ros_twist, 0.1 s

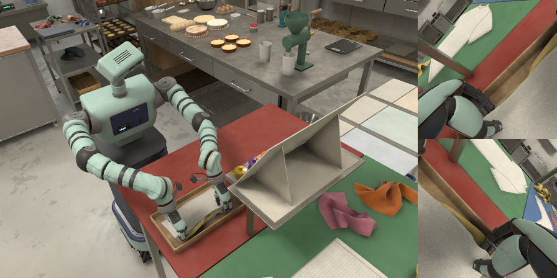R 729 -114 870, -14 0 -99, 99 -1 -14, 16, tips 12 25 104, 18 54 105, 3 54 105. L 728 75 871, -17 -1 -98, -98 -6 17, 17, tips 13 -25 104, 18 -54 105, 3 -54 105. Base. Camera 1368 -371 1828, -66 43 -62, 59 80 -7

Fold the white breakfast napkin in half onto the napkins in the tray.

right_twist: {linear: {x: -0.004, y: 0.001, z: 0.015}, angular: {x: 0.00, y: 0.00, z: 0.00}}
right_gripper: {position: 0.022}
right_thumb: {thumb_x: 0.000, thumb_y: -0.017, thumb_z: 0.000}
right_index: {index_x: 0.000, index_y: 0.018, index_z: 0.000}
right_middle: {middle_x: 0.000, middle_y: 0.020, middle_z: 0.000}
left_twist: {linear: {x: -0.002, y: 0.004, z: 0.013}, angular: {x: 0.00, y: 0.00, z: 0.00}}
left_gripper: {position: 0.021}
left_thumb: {thumb_x: -0.001, thumb_y: 0.019, thumb_z: 0.001}
left_index: {index_x: 0.000, index_y: -0.020, index_z: 0.000}
left_middle: {middle_x: 0.000, middle_y: -0.021, middle_z: 0.000}
cmd_vel: {linear: {x: 0.000, y: 0.000}, angular: {z: 0.00}}
